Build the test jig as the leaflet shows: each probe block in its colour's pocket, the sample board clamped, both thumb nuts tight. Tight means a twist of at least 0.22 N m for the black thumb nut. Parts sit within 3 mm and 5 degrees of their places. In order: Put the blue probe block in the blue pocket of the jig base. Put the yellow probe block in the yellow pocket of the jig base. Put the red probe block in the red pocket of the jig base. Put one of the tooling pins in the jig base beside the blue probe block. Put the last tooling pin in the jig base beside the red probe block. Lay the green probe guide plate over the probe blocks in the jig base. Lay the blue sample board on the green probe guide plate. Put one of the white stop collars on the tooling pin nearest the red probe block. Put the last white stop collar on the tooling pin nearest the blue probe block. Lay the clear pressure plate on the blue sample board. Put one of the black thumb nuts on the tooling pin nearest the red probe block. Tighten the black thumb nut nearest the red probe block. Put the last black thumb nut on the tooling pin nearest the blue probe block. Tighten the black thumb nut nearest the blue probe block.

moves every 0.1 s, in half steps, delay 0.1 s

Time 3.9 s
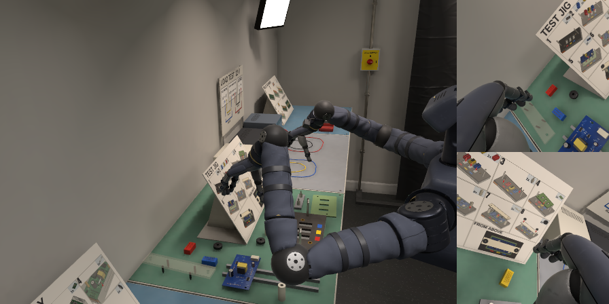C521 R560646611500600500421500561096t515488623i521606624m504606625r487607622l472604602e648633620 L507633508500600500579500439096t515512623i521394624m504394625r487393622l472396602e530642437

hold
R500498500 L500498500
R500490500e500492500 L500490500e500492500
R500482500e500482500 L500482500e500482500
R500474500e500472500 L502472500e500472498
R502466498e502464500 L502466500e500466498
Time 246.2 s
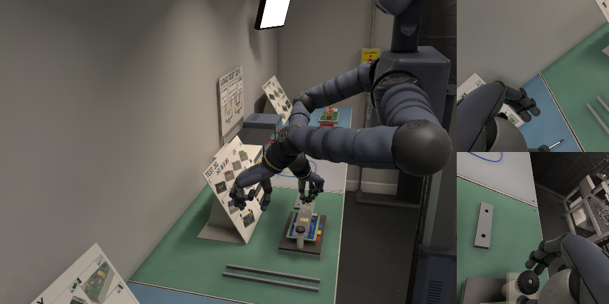C521 R567679584500600500571500571036t515521624i524573625m506572625r490540566l479539560e571599631 L510627481500600500595500469040t515481624i524426625m506425625r490460566l479461560e578562407

hold
Rt500504500i500496500m500496500
hold
Rt500504500i500496500m500495500
Rt500503500i500496500m500496500
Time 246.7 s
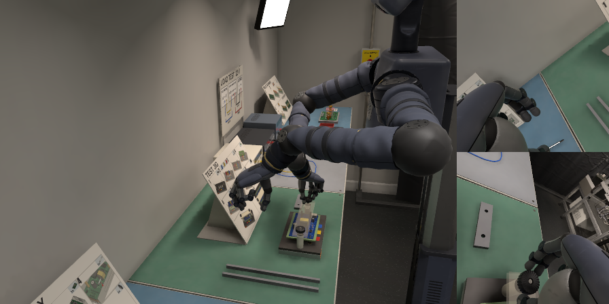C521 R567679584500600500571500570029t515525624i524569625m506569625r490540566l479539560e571599631 L510627481500600500595500469040t515481624i524426625m506425625r490460566l479461560e578562407

Rt500503500i500496500m500498500
Rt500500501i500501500m500501500
Rt500504499i499499499m500498499
Rt501509498i499496499m500495498r500500497l500500498
Rt501513496i499493498m500492497
Rr500500497l501500497
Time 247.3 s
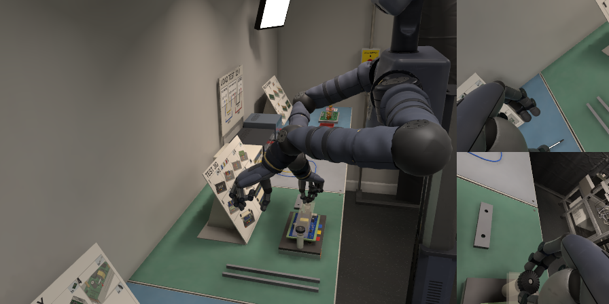C521 R567679584500600500571500570025t515528624i524568625m506568625r490540564l479539558e571599631 L510627481500600500595500469040t515481624i524426625m506425625r490460566l479461560e578562407

R500500500500512502500t501512497i499493499m500492498r500500497e501496504
R500500500500542502500l501501497
R500500502500574500500r500500497
R500500502498596500500i499493498r500500497l500500498
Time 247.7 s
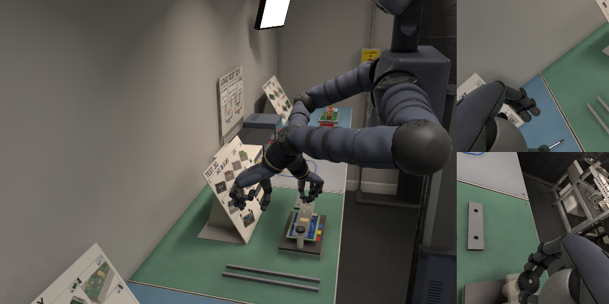C521 R567679584500600500584500554024t515528624i524568625m506567625r490540561l479540555e572599632 L510627481500600500595500469040t515481624i524426625m506425625r490460566l479461560e578562407

R500500502498608500500l500500498e549514554
R502500502500612500500r500501497l500500498
R502500500500612500500
R502500500500612502500e575506567
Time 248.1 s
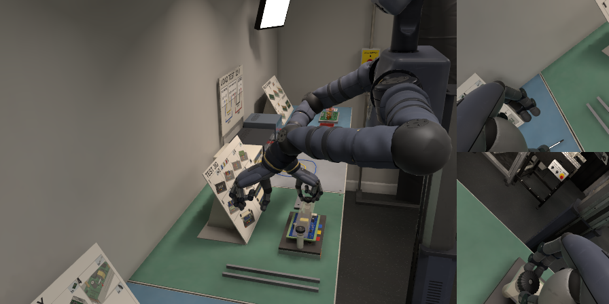C521 R567679584500600501595500467024t514527624i524567625m506566625r490541557l479540552e586603646 L510627481500600500595500469040t515481624i524426625m506425625r490460566l479461560e578562407

R502500500500612502500r500501499l500501499
R502500500498612502500
R502500500498612502500
R504502501500612500500r499501499l500501499e591490548
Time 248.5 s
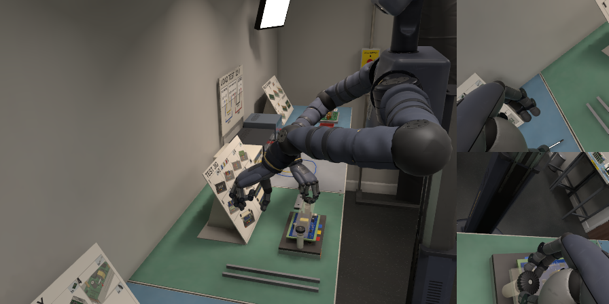C521 R568679584500600500548500413024t515527624i524567625m506566625r490541557l478541552e599604656 L510627481500600500595500469040t515481624i524426625m506425625r490460566l479461560e578562407

R504502499500610500500e589494537
R502500498500602502500e603522518
R502500498500596502500e613546497
R504500499500592502500t503513497r500501500e605550483
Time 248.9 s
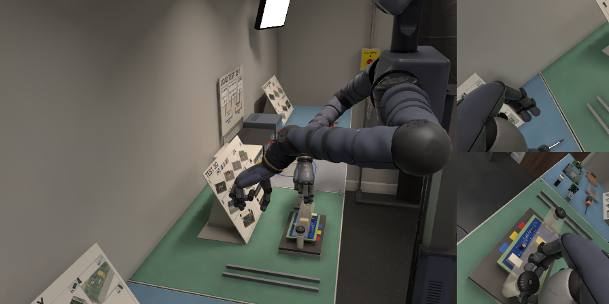C521 R568679584501600500472501404024t514527624i524567625m506566625r490542556l478542551e619605663 L510627481500600500595500469040t515481624i524426625m506425625r490460566l479461560e578562407

R505500497502590502500
R503502496502594500500
R501502494502602500500
R501500494502610502500
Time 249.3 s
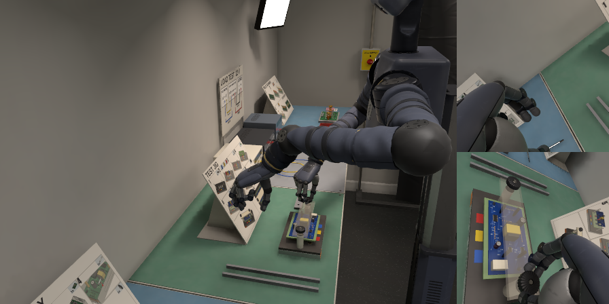C521 R568679584501600500417501444024t514527624i524567625m506566625r490543556l478542551e639616657 L510627481500600500595500469040t515481624i524426625m506425625r490460566l479461560e578562407

R501500496502614502500
R501500496502616500500
R501500496502616500500
R501500496504614501500
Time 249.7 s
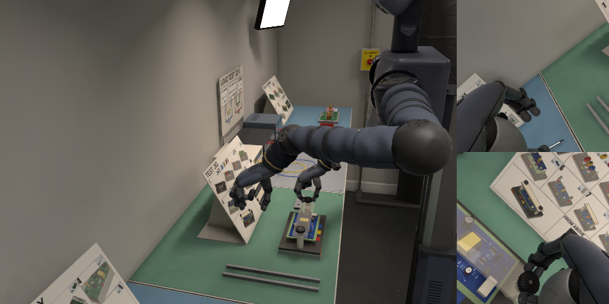C521 R568679584500600498403501524024t515527624i524567625m506566625r490543556l478542551e655633633 L510627481500600500595500469040t515481624i524426625m506425625r490460566l479461560e578562407

R501500496502614498500e488544339
R498500498502614498500e460530356
R498500498502614498500
R498500498502604498500e441510385
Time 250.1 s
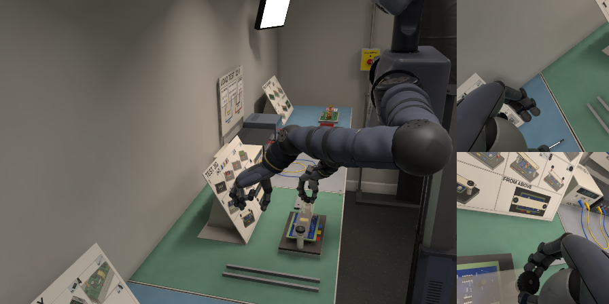C521 R568679584499600499453501588024t515527624i524567625m506566625r490543556l478542551e654643600 L510627481500600500595500469040t515481624i524426625m506425625r490460566l479461560e578562407

R499500496500586498500e434506441
R498500498500558498500e446504475
R498500498500528498500
hold
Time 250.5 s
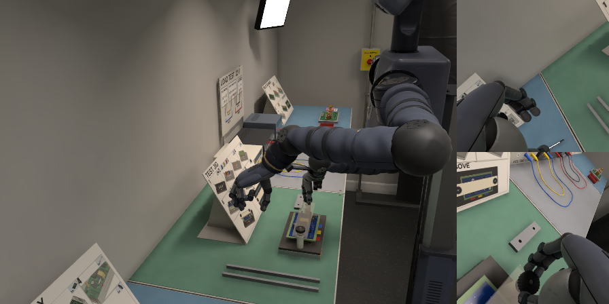C521 R568680584499600500506500600024t515527624i524567625m506566625r490543556l478542551e643645585 L510627481500600500595500469040t515481624i524426625m506425625r490460566l479461560e578562407

hold
hold
R498500498500498498500t502508498i499497499m500496499
R498500498500496500500t500501500i500499500m500499500
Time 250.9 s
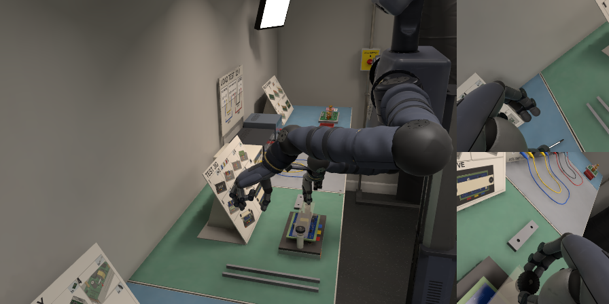C521 R568680584500600500507500600024t515527624i524567625m506566625r490543556l478542551e641645584 L510627481500600500595500469040t515481624i524426625m506425625r490460566l479461560e578562407

R498500498500488500500t500499500i500501500m500501500
R500498498500478500500t500497500i500503500m500503500
R500498498500456500500t500496500i500504500m500504500e519502550
R498498498500432500500
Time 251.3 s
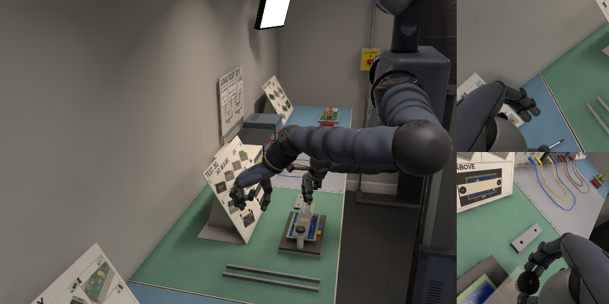C521 R568679584499600500495500600029t515525624i524569625m506569625r490543556l478542551e643645586 L510627481500600500595500469040t515481624i524426625m506425625r490460566l479461560e578562407

R500498500500410500500i500501500m500502500
R502498500500398500500t500498500m500502500r500498502l500499501e535480627
R504498501500392500500t500499500r500497504l501498506
R502498500498390500500i500501500r500498506l500499504
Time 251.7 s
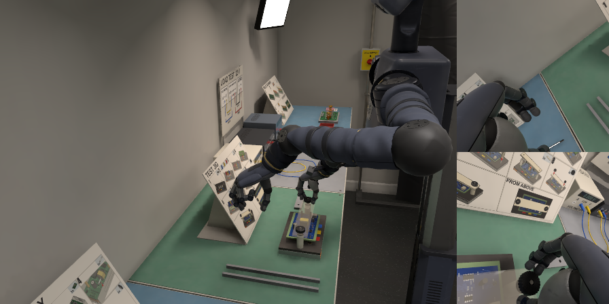C521 R568679584500600500434500575035t515522624i524571625m506572625r490541557l478541551e650643607 L510627481500600500595500469040t515481624i524426625m506425625r490460566l479461560e578562407

R502498500498388500500l500499503e497440652
R500496500500388500500l500500502
R500498500498390500500r500500502
R500498502498390500500r500500502l501500502e446408620
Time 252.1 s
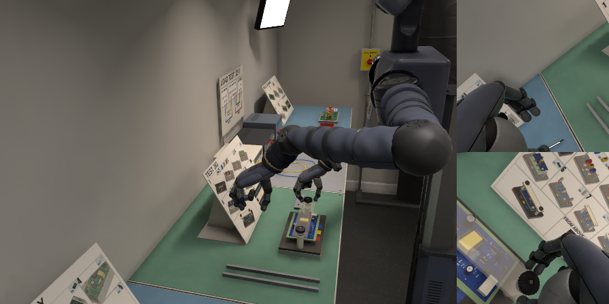C521 R568679584501600501400500502036t515521624i524572625m506573625r490540562l478540556e650631638 L510627481500600500595500469040t515481624i524426625m506425625r490460566l479461560e578562407

R500498502498392500500r500500502
R500498502498394500500r500500502l500500502
R498498502496402499500r500500502l500500502
R495496503498410500500
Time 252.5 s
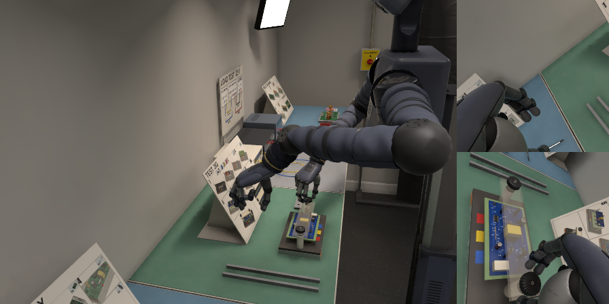C521 R569679584500600501428501431036t515521624i524572625m506573625r490540565l478540558e636613659 L510627481500600500595500469040t515481624i524426625m506425625r490460566l479461560e578562407

R495498503498414500500
R498498502498414500500
R498498502498412500500
R498500500498402500500
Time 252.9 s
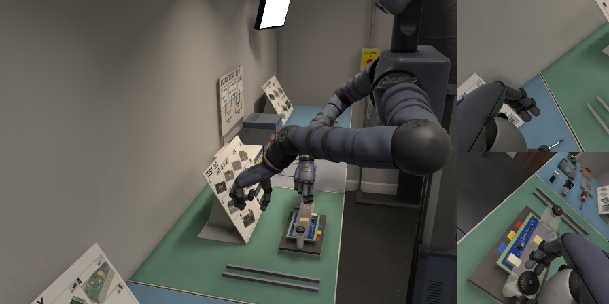C521 R568679584500600501491501400036t515521624i524572625m506573625r490540566l478540559e616602664 L510627481500600500595500469040t515481624i524426625m506425625r490460566l479461560e578562407

R498500498500394498500
R496498497500390498500
R496498497500388498500
R496498497500386500500
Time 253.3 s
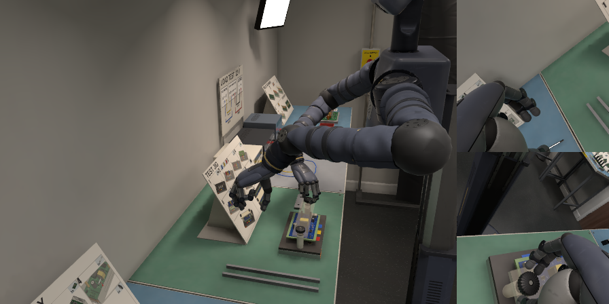C521 R568679584500600500556500417036t515521624i524572625m506573625r490540566l478540559e602603658 L510627481500600500595500469040t515481624i524426625m506425625r490460566l479461560e578562407

R498498498500386500500
R498498498502388498500
R498500498502388498500e417480433
R498500498502388500500
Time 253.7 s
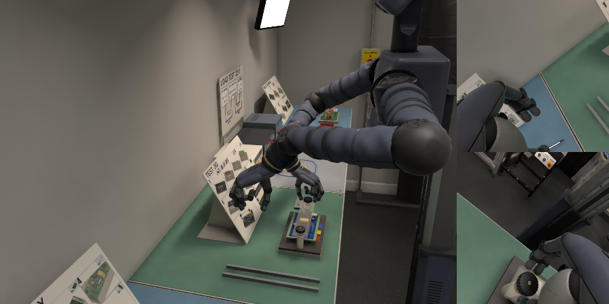C521 R568679584500600499599500485036t515521624i524572625m506573625r490540566l478540559e586603646 L510627481500600500595500469040t515481624i524426625m506425625r490460566l479461560e578562407

R496498499502390500500
R498498500502404500500e455482449
R500498500502426500500
R500500500502456500500
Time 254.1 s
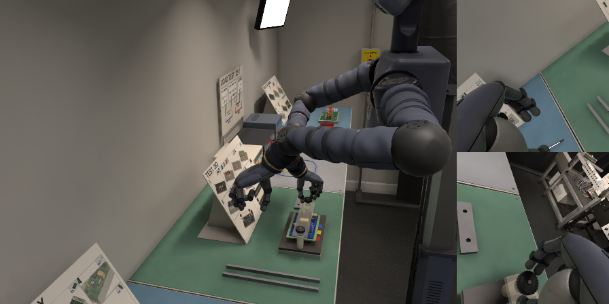C521 R567679584500600499583501556036t515521624i524572625m506573625r490540566l478540559e573599634 L510627480500600500595500469040t515481624i524426625m506425625r490460566l479461560e578562407

R500504498
R498506500500496500500
hold
hold
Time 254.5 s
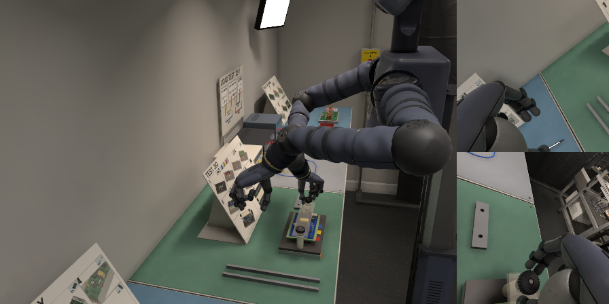C521 R567680584500600500575500566036t515521624i524572625m506573625r490540566l478540559e571598631 L510627481500600500595500469040t515481624i524426625m506425625r490460566l479461560e578562407

hold
Rt500505500i500496500m500495500
hold
Rt500505500m500495500
Rt500504500i500496501m500495500
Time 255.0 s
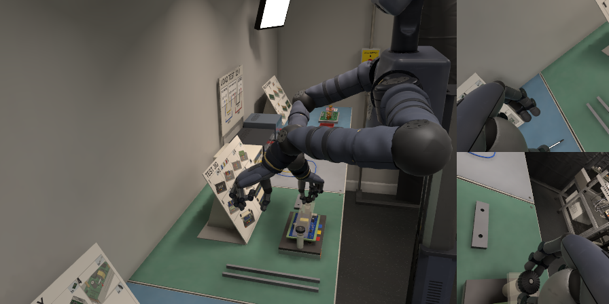C521 R567680584500600500575500566028t515525624i524569625m506569625r490540566l478540559e571598631 L510627481500600500595500469040t515481624i524426625m506425625r490460566l479461560e578562407

Rt500499500m500499500
Rt500502499i499500500m500498499
Rt501508498i499498499m500496498r500500499l501500499
Rt501514497i499496498m500494498r500500497l501500497
R500500500500512500500i500495498m500494498
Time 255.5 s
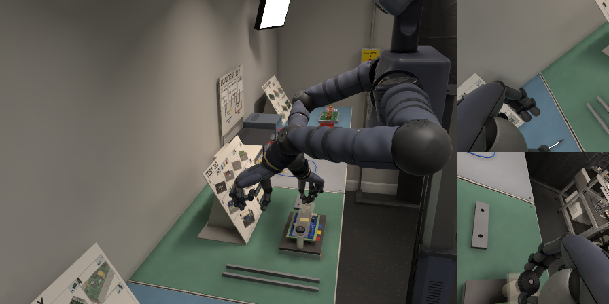C521 R567680584500600500575500566026t515527624i523568626m506567625r490540565l479540559e571598631 L510627481500600500595500469040t515481624i524426625m506425625r490460566l479461560e578562407

R500500500500542500500i500494499m500493498r500500497l501500497
R502500502500574500500t502512497i499494499r500500497
R502500502500596500500m500492497l500500498
R502500502500608500500t502513496i499494498r500500497l500500498e550512556
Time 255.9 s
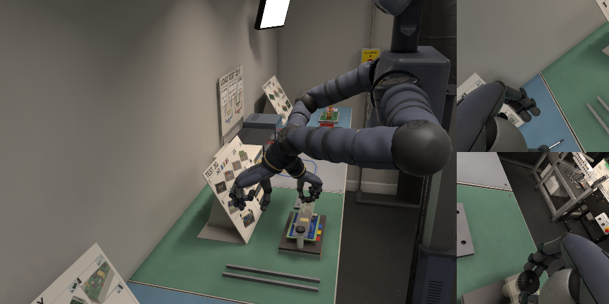C521 R567680584500600500594500533024t515528624i524568625m507567625r490540561l479540555e574600635 L510627481500600500595500469040t515481624i524426625m506425625r490460566l479461560e578562407

R502500502500612500500m499492497l500500498
R504500503500612500500t502514496r500501497l500501498
R504500501498612502500l500501498e579504568
R504500501498612502500
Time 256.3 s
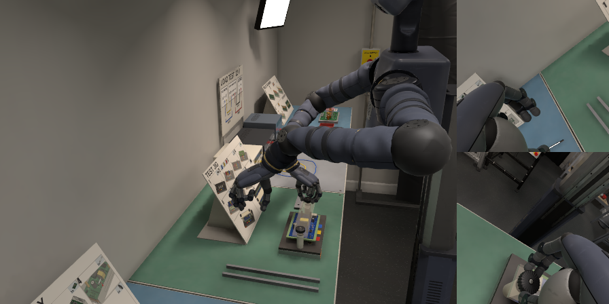C521 R567680584500600501588500453024t515527624i524567625m506566625r490540558l479540553e586603647 L510627481500600500595500469040t515481624i524426625m506425625r490460566l479461560e578562407

R504498501500614500500m500493498r500501499l500501499
R504500501500614500500
R504500499500612502500e591490548
R505498497500608502500r500501499l500500499e595502535
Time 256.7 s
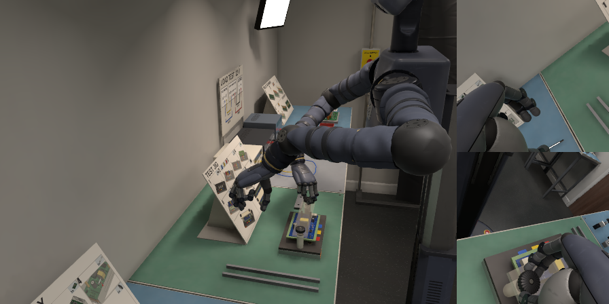C521 R568680584501600501513501401024t514527624i524567625m506567625r490541557l478542552e609602662 L510627481500600500595500469040t515481624i524426625m506425625r490460566l479461560e578562407

R505498497498598502500e603530514
R505498497498590502500e607546496
R505500497500588502500r499501499
R505500495502588502500
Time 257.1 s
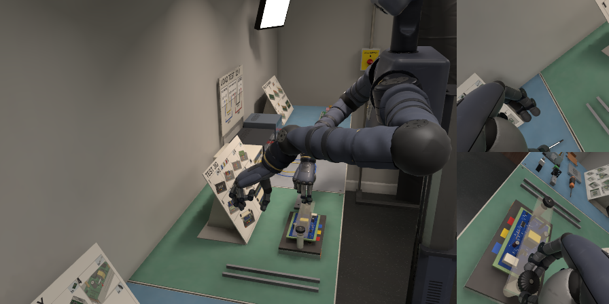C521 R568680584501600500453500412024t514528624i524567625m506567625r490542556l478541551e626607663 L510627481500600500595500469040t515481624i524426625m506425625r490460566l479461560e578562407

R503500494502592502500e589562452
R503500494502602500500
R501498494502610502500
R501498494502614502500
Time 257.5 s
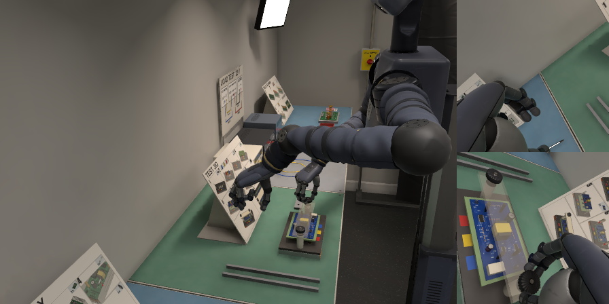C521 R568680584501600499404501474024t514527624i524567625m506567625r490543556l478541551e648624648 L510627481500600500595500469040t515481624i524426625m506425625r490460566l479461560e578562407

R501498494502614502500
R499500496502614500500e535574340
R499500496502614500500
R499498496502614498500e483546344
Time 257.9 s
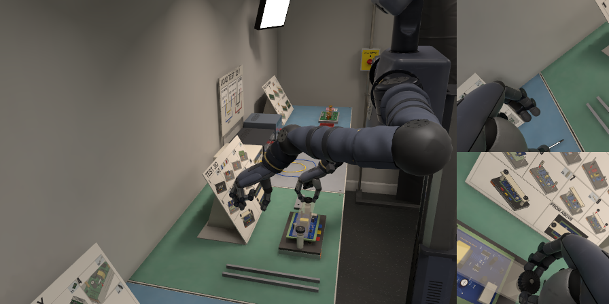C521 R568680584500600499411500545024t514528624i524567625m506567625r490543556l478541551e656637624 L510627481500600500595500469040t515481624i524426625m506425625r490460566l479461560e578562407

R498498498502614498500e460532356
R496498497502614498500
R498498498502608498500e436510388
R498498498502590498500e433506436
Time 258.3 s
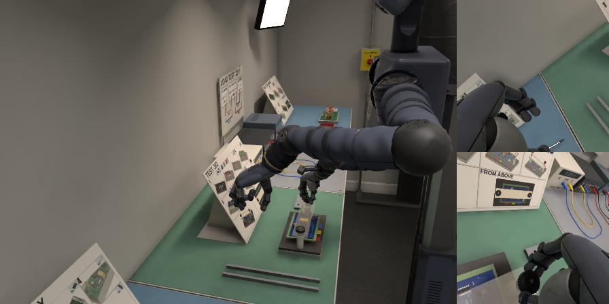C521 R568680584500600499474501597024t514528624i524567625m506567625r490543556l478541551e651644593 L510627481500600500595500469040t515481624i524426625m506425625r490460566l479461560e578562407

R498498500502564500500e453500446
R498498500500534500500
Rt504514497
hold
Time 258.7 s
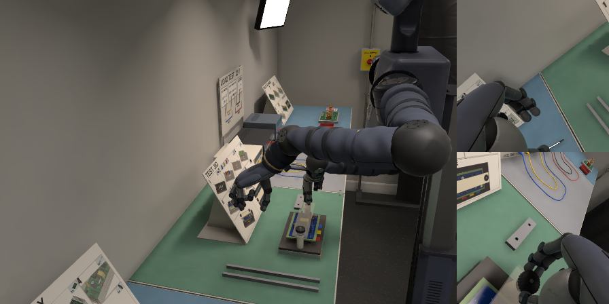C521 R568680584500600500513500599024t514528624i524567625m506567625r490543556l478541551e641644581 L510627481500600500595500469040t515481624i524426625m506425625r490460566l479461560e578562407

hold
hold
R498498500500498500500t502512497m500493498
R498498500500496500500t501506499i500497500m500497499
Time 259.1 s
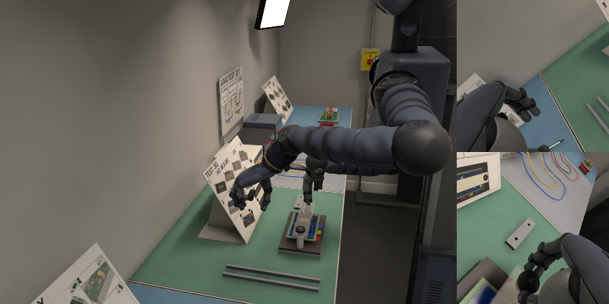C521 R568680584500600500513500599024t515528624i524568625m506567625r490543556l478541551e641644581 L510627481500600500595500469040t515481624i524426625m506425625r490460566l479461560e578562407

R498498500500490500500t500499500i500501500m500501500e500502520
R498498500500480500500t500498500i500502500m500502500e503504539
R498500500500456500500t500497500i500503500m500503500
R500500500500430500500t500496500i500503500m500503500
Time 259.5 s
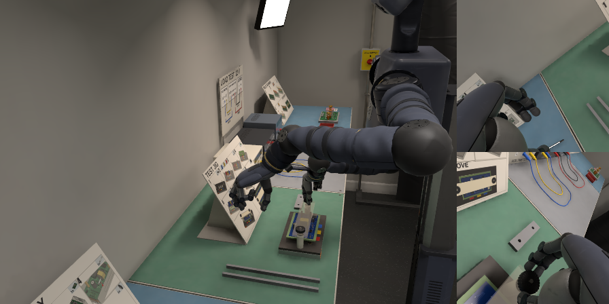C521 R567680584500600500501500600028t515526624i524570625m506569626r490543556l478541551e641645585 L510627481500600500595500469040t515481624i524426625m506425625r490460566l479461560e578562407

R502498500500410500500i500502500e539494607
R504498501500396500500t500497500i500499500m500502500r500499501l500499501
R504498501500388500500i500499500r500499502e529468646
R504498501498388500500i499500500r500498506l500499504
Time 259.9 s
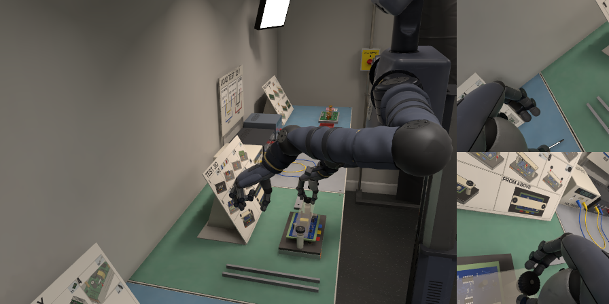C521 R568679583500600501437500577034t515522624i524571625m506572626r490542556l478541551e649643606 L510627480500600500595500469040t515481624i524426625m506425625r490460566l479461560e578562407

R502498502498388500500i500501500r500499505l501499504
R500498500498388500500i500501500l501499506e484426650
R500498500498386500500r500500502
R502498502498388500500r500500502l501500504
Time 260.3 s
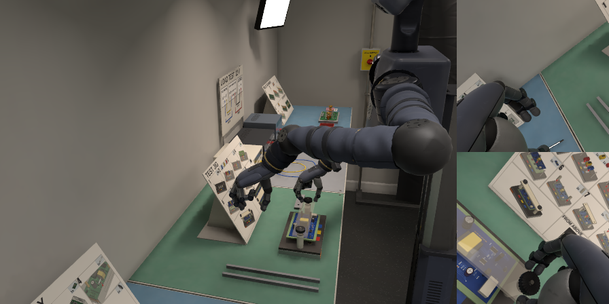C521 R568679583500600501400501494035t515522624i524572625m506573626r490541562l478539558e647627644 L510627481500600500595500469040t515481624i524426625m506425625r490460566l479461560e578562407

R501498504498390500500r500500502
R499498504496394499500r500500502
R497498504496402499500r500500502
R495498505498412500500
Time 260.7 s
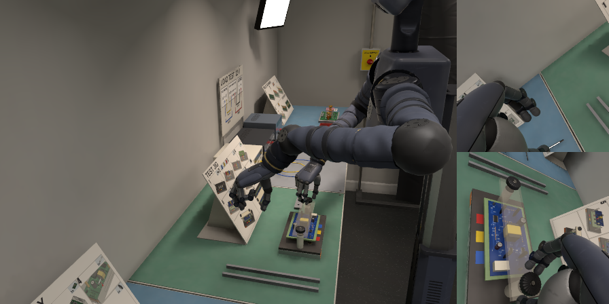C521 R569679584500600501433501426035t515522624i524572625m506573626r490541565l479539560e632610662 L510627481500600500595500469040t515481624i524426625m506425625r490460566l479461560e578562407

R495498503498416500500
R496498501498416500500
R496498501498414500500
R498500502498406498500
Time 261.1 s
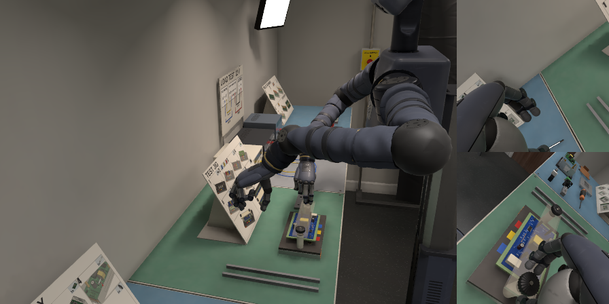C521 R568679584500600501481501402035t515522624i524572625m506573626r490541565l479539560e620602665 L510627481500600500595500469040t515481624i524426625m506425625r490460566l479461560e578562407

R496500499500396498500
R496498497500388498500
R496498497500386498500
R496498497500386498500e406500439
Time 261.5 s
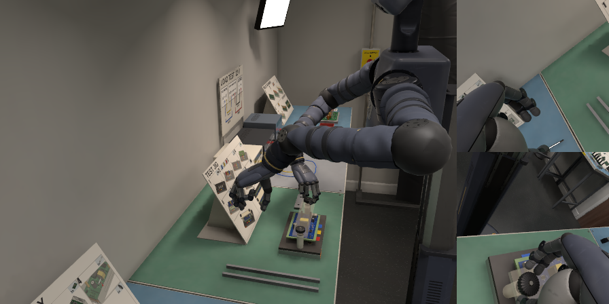C521 R568679584500600500563500423035t515522624i524572625m506573626r490541565l479539560e598603656 L510627481500600500595500469040t515481624i524426625m506425625r490460566l479461560e578562407

R496498497500386498500
R498498500500386498500
R498498500502388500500e423486432
R496498499502400500500e432476440
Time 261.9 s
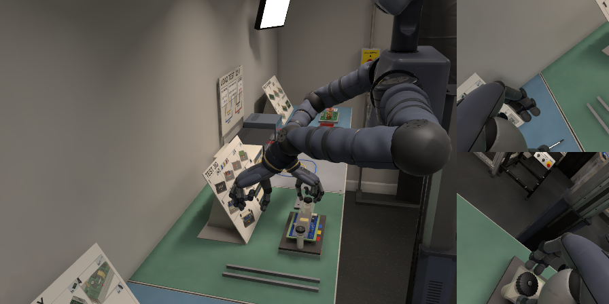C521 R568679584500600499599500485035t515522624i524572625m506573626r490541565l479539560e585602646 L510627481500600500595500469040t515481624i524426625m506425625r490460566l479461560e578562407

R496498499502418500500
R498500500502448500500
R500504500
R500506500
